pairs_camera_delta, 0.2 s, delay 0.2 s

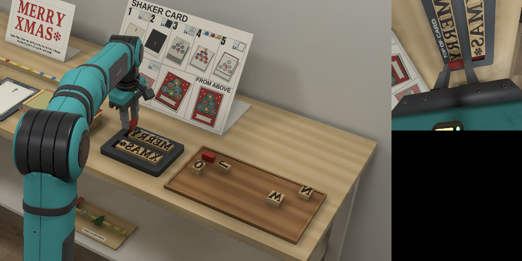R -181 -28 1799, 0 77 64, -51 55 -66, 33. Camera 1923, 4 -80 -59

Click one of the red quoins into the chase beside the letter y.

position x=-12 y=+1 z=+12 rotation rx=+0.3 ry=-0.1 rz=+0.2 grip=-9
